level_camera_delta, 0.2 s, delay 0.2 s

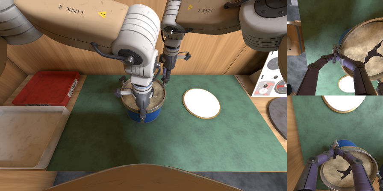R 104 402 399, -1 100 -1, 2 -1 -100, 1, tips 0 -8 145, 0 10 146. L -5 400 219, 0 100 0, -10 0 100, 1, tips 0 9 144, 0 -9 146. Base. Head 0 53. Camera 579, 0 80 59, 100 0 0

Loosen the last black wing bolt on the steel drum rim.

R501499500500397500499t500537472i500450453 L500499500501402500499t500464473i500550454 B500500500 E501500
